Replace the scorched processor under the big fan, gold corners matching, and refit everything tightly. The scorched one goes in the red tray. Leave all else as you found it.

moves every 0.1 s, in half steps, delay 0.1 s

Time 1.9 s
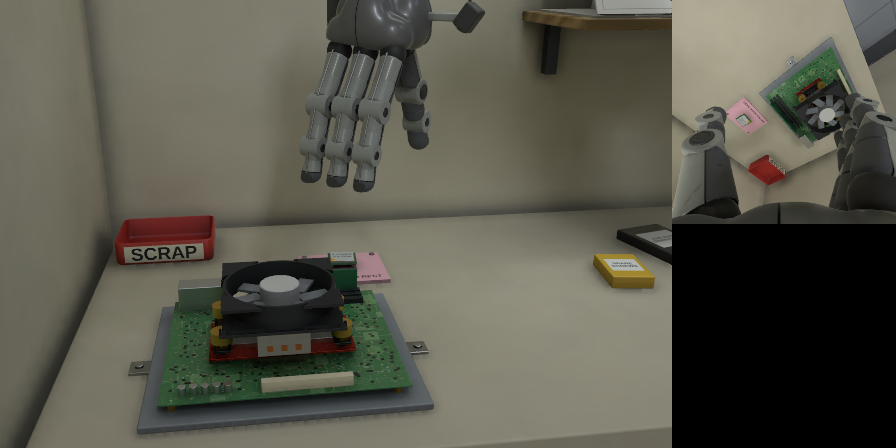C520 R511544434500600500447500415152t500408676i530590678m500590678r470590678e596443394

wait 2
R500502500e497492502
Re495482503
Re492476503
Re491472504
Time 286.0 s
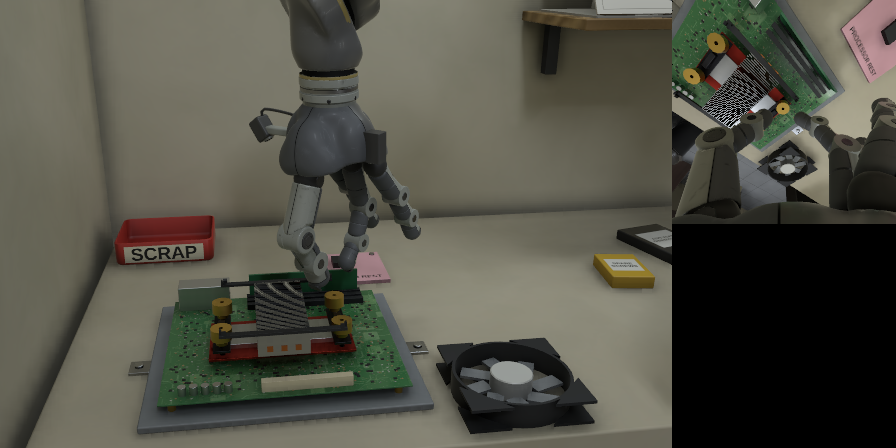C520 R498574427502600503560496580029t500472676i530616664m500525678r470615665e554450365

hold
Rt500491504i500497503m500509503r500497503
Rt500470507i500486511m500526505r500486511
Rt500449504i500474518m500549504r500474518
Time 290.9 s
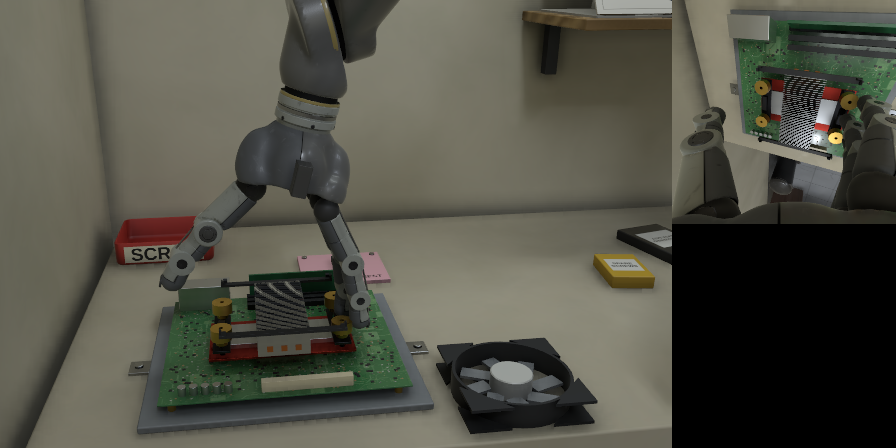C520 R480577415475597497595525516152t500407675i530601673m500589679r470600674e553454356

R527502510i500486506m500502500r500489505
R521500539i500496502r500498501
R496498554i500503499r500503499
R473500546i500505498r500505498
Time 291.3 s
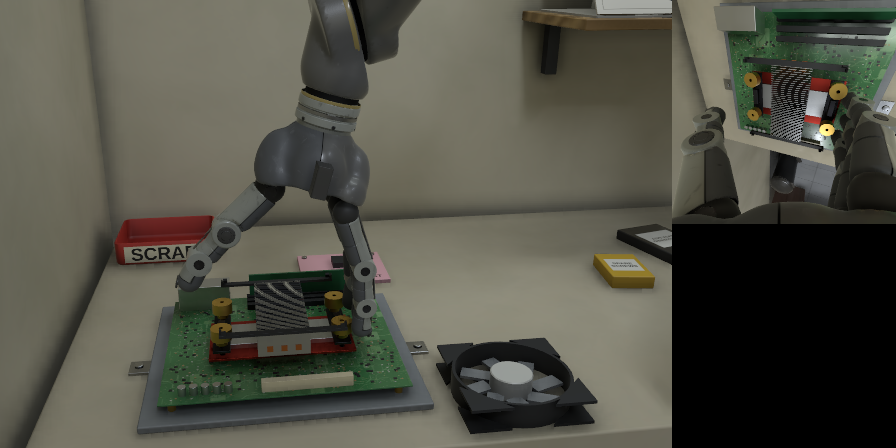C520 R485577416474596497595526514152t500407675i530585680m500591678r470585680e554452357

R466502511r500504498
R472500478
R480498465m500496501
R487498460m500493502
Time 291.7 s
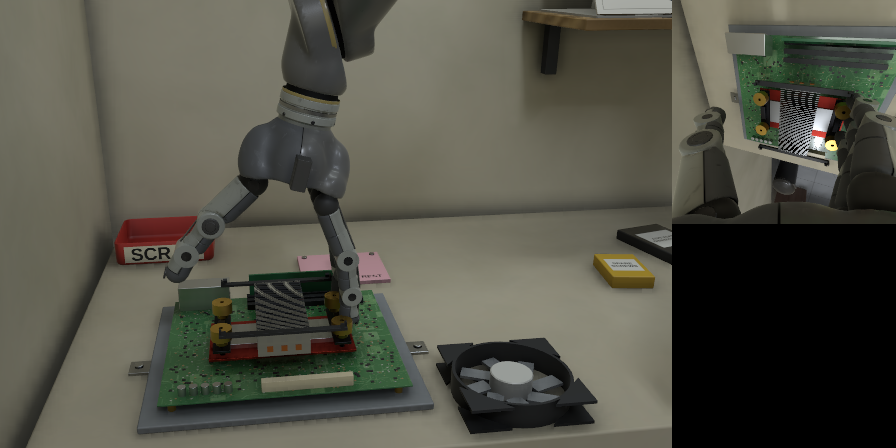C520 R480577420475597497596526514152t500407675i530592678m500596676r470593677e550456359

R495498455m500491503r500495502
R501498450i500491503m500491503r500492503
R513496456i500486506m500496502r500488506
R524498475i500483507r500485506
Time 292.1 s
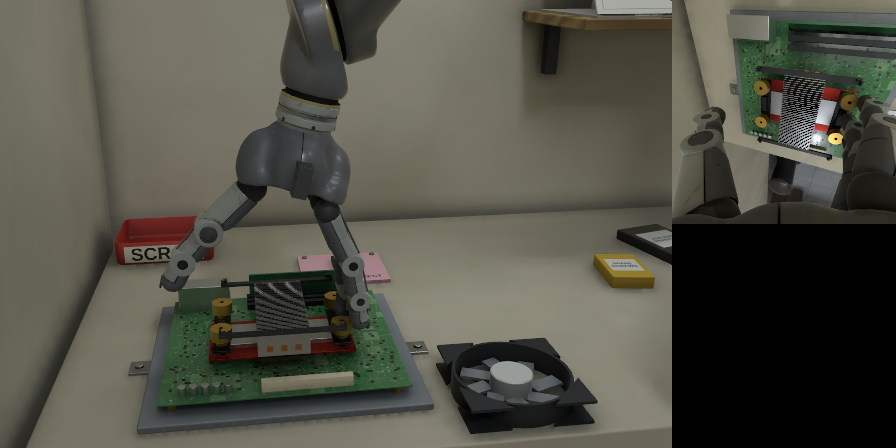C520 R480577415475597497595526516152t500407675i530601673m500589678r470600674e552455356

R527500510i500487506m500500501r500489505
R521500539i500495502r500498501
R498500553i500503499m500501500r500503499
R473500546i500505498m500501499r500505498
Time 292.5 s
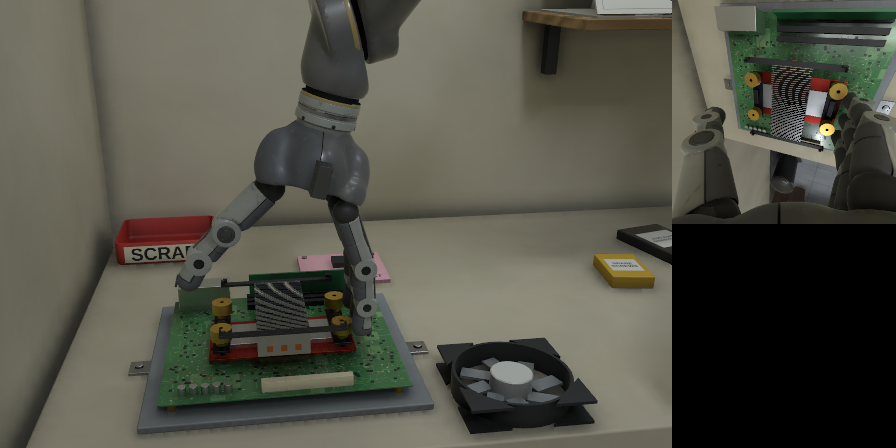C520 R485577416474596497595526514152t500407675i530586680m500589679r470586680e555452357

R466500511m500501499
R469500478
R480498465
R487498460m500493503r500497501
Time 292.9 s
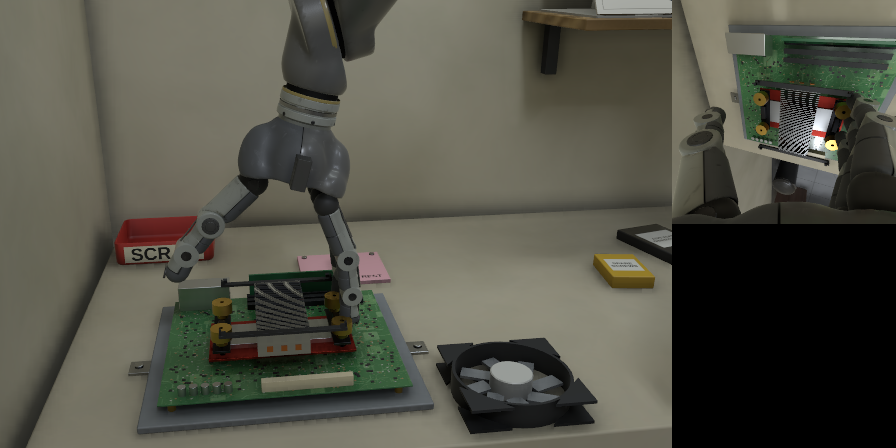C520 R480577420475597497596526514152t500407675i530592677m500596676r470593677e550456359

R495498455i500495502m500491504r500494502
R501498450i500491504m500491504r500491504e512496469
R514498454i500486506m500496501r500487505
R525500473i500483508m500501500r500485507
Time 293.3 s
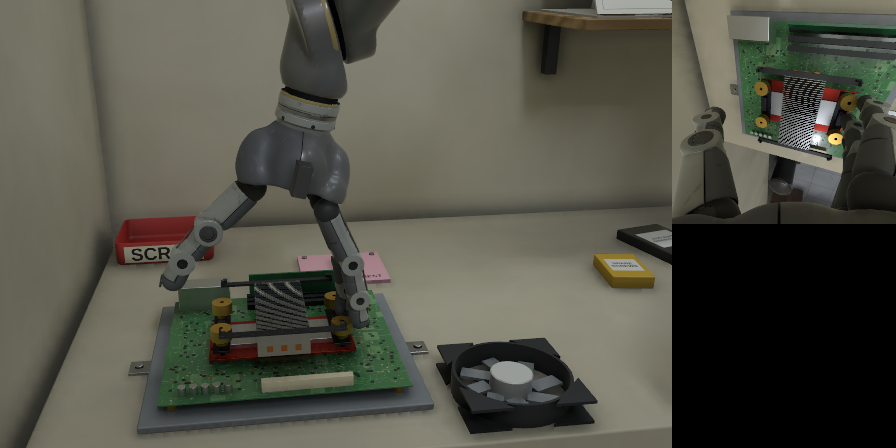C520 R480577415475597497595525516152t500407675i530602673m500589678r470600674e552455356

R527500510i500486506r500489505
R521500539i500496501r500498501
R498500553i500503499r500503499
R473500546i500505498r500505498
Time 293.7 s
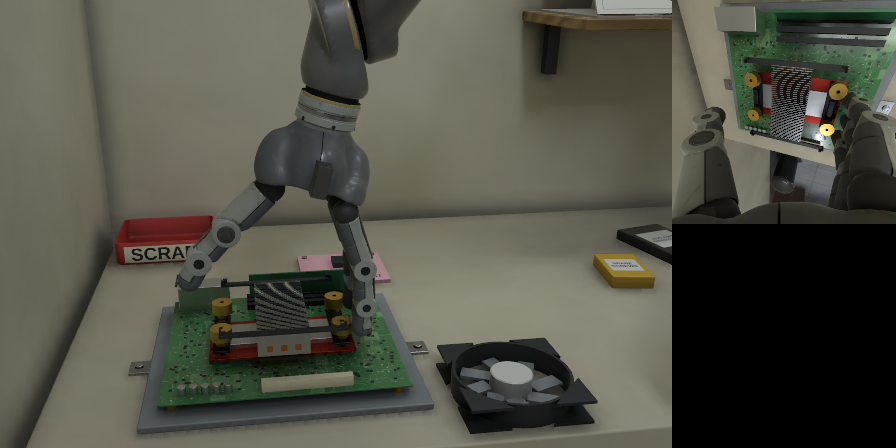C520 R485577416474596497595526514152t500407675i530585680m500591678r470585680e554452356

R466500511
R472500478
R479498466
R487498460m500494502
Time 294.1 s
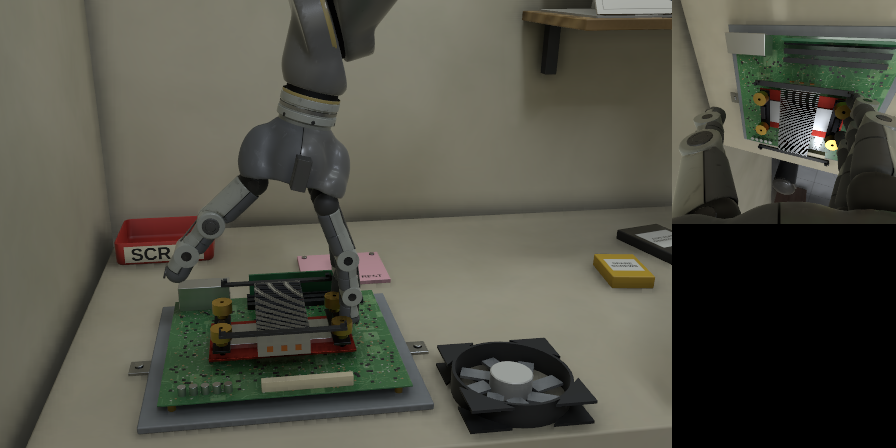C520 R480577420475597497596526514152t500407675i530592678m500596676r470593677e550456359

R495498455i500495502m500491503r500495502
R501498450i500491503m500491503r500492503
R514498454i500486506m500497501r500487505
R523498474i500483507r500485506
